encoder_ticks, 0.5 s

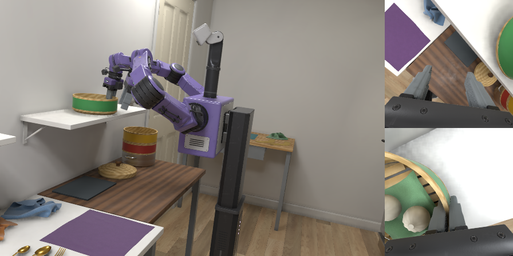R joints 125 7 72 66 -28 -108 -77, 561 -5 1214, 16 -4 -99, -23 -97 0, 9. L joints 148 68 74 130 -23 -124 -41, 367 234 1249, 30 5 -95, 55 -82 13, 64. Torso joints 814. Base. Camera -310 1618 1457, 25 -95 -18, -96 -27 11
3465,2128,2863,2804,1730,814,1169,9,3737,2816,2888,3525,1792,641,1581,64,814,0,0,2048

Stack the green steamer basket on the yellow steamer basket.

3477,2140,2877,2808,1739,800,1175,0,3738,2816,2888,3526,1793,641,1583,64,814,0,0,2048
